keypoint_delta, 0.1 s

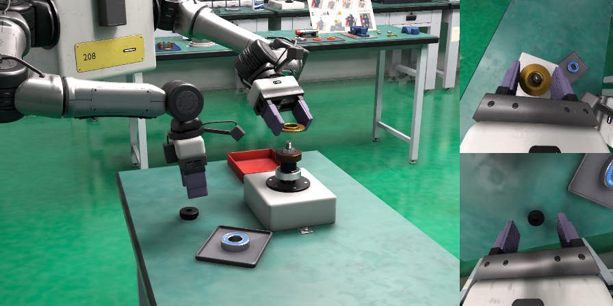R -78 451 1117, 12 99 -4, 20 -7 -98, 68. L 116 335 1147, 37 57 -73, -89 -1 -46, 55. Base. Camera 521, -1 33 95, 100 2 0

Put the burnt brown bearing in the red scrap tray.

R508471512535499488516490486 L517486541524504509502503509
